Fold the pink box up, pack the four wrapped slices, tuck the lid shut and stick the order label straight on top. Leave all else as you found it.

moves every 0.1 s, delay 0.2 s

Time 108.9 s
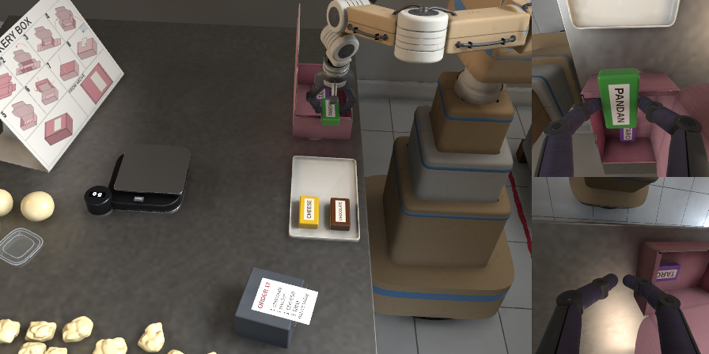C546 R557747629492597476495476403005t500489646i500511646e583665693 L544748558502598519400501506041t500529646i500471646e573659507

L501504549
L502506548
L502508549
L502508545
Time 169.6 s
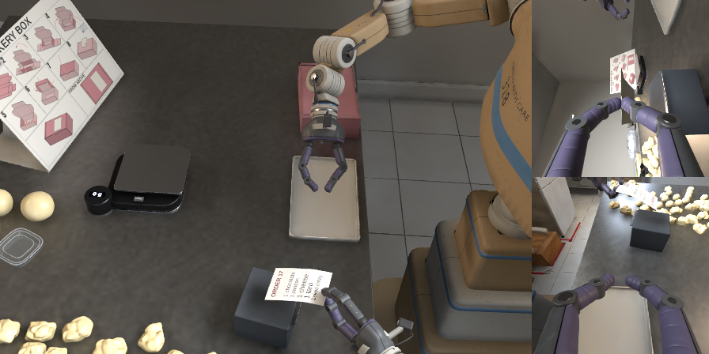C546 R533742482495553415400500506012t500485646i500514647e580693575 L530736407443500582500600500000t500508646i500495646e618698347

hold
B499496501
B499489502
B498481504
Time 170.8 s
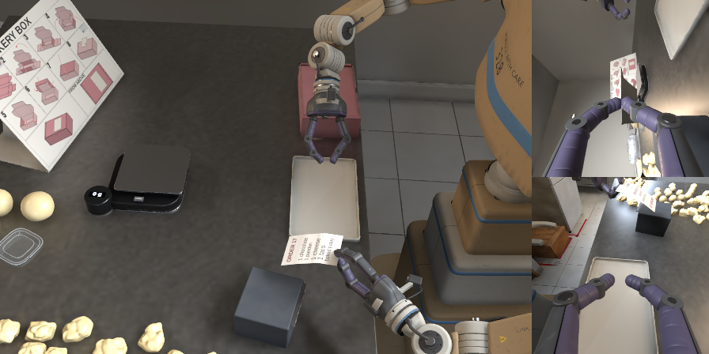C546 R538742508499553415400500501012t500485646i500514647e580693605 L539737434439500579500600500000t500508646i500495646e631698379

B492433515
B491431516
Li500503499 B491429516
B491429516
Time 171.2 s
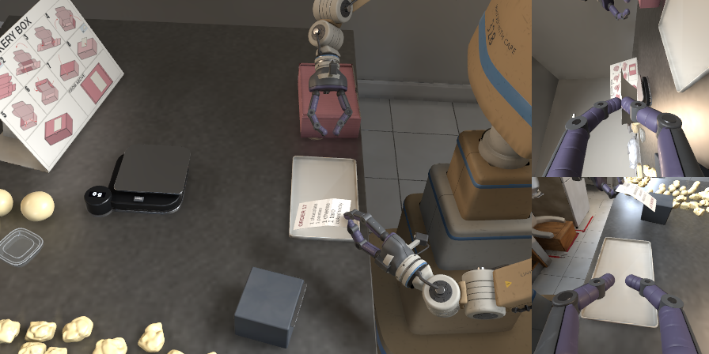C546 R541742530503553415400500497012t500485646i500514647e580693624 L545736456436500577500600500000t500508646i500495646e637698400

B491430516
B491430516
B492434515
B492437514
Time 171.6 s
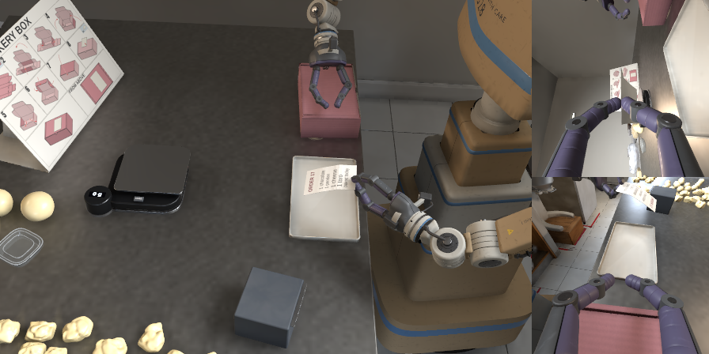C546 R544742555507553416400500492012t500485646i500514647e578693651 L552736481432500573500600500000t500508646i500495646e647698430

B492439514
B493445513
B494451511
B494457510
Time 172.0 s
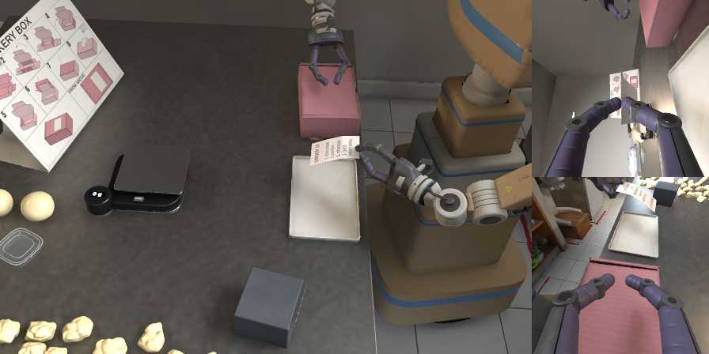C546 R545742578510553416401500488012t500485646i500514647e575693676 L556736504429500570500600500000t500508646i500495646e653698458

B495463508
B496469507
B497477505
Lt500495498 B498486504
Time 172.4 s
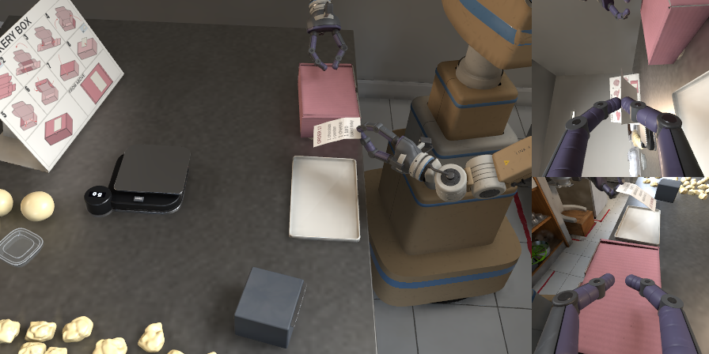C546 R545742594513553416401500485012t500485646i500514647e571693695 L559736521427500568500600500000t500508646i500495646e658698481

B499493502
hold
hold
hold
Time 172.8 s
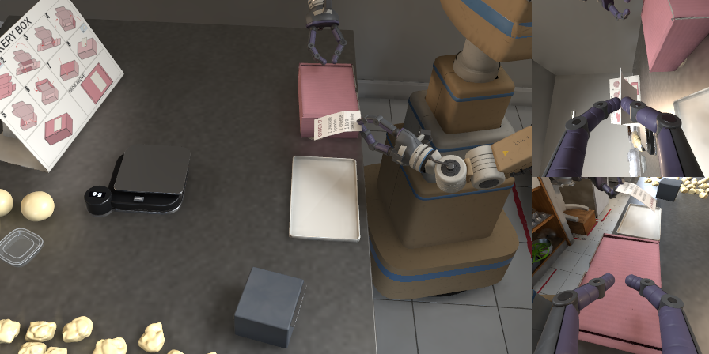C546 R545742597514553416401500484012t500485646i500514647e571693698 L559736524426500568500600500000t500508646i500494646e658698485

hold
R499499506500503500500t500499500i500502500 L499499523500499498500
R497499509500505500500t500498500 L498500545500499496500
R496499510499506500500i500502500 L497500553500499496500
